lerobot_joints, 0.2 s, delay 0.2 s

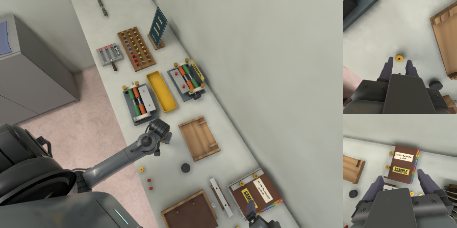R joints -34 -7 24 135 -44 -61 25, 330 -300 202, 57 0 -82, 0 -100 0, 94. L joints -19 3 -13 105 20 -86 16, 310 197 43, 0 0 -100, 38 -93 0, 37. Torso joints 595. Base. Head 42 69. Camera 202 37 902, 27 24 -93, 66 -75 0
{"right_j1.pos": -33.5, "right_j2.pos": -6.7, "right_j3.pos": 23.7, "right_j4.pos": 135.5, "right_j5.pos": -43.6, "right_j6.pos": -61.2, "right_j7.pos": 24.6, "right_grip.pos": 100, "left_j1.pos": -18.7, "left_j2.pos": 3.0, "left_j3.pos": -13.5, "left_j4.pos": 105.2, "left_j5.pos": 20.0, "left_j6.pos": -86.1, "left_j7.pos": 15.9, "left_grip.pos": 39, "t1.pos": 594.5, "forward.pos": 0.0, "left.pos": 0.0, "turn_left.pos": 0.0, "pan.pos": 41.5, "tilt.pos": 68.8}

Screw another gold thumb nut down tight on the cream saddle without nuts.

{"right_j1.pos": -33.5, "right_j2.pos": -6.7, "right_j3.pos": 23.6, "right_j4.pos": 135.5, "right_j5.pos": -43.5, "right_j6.pos": -61.2, "right_j7.pos": 24.5, "right_grip.pos": 100, "left_j1.pos": -18.4, "left_j2.pos": 0.8, "left_j3.pos": -11.4, "left_j4.pos": 100.1, "left_j5.pos": 18.8, "left_j6.pos": -81.3, "left_j7.pos": 14.7, "left_grip.pos": 39, "t1.pos": 594.6, "forward.pos": 0.0, "left.pos": 0.0, "turn_left.pos": 0.0, "pan.pos": 41.5, "tilt.pos": 68.8}
